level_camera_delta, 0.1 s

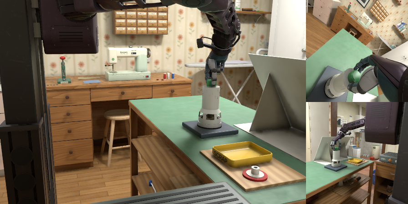R 199 159 973, 0 100 -1, -5 1 100, 36, tips 13 14 105, 20 64 106, 5 63 105, -8 34 50, -18 34 45. Base. Camera 334, 0 23 97, 100 0 0

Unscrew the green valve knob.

R500499500501538500499t500500500i500499500m501500500r500500503l500500503 B500500500
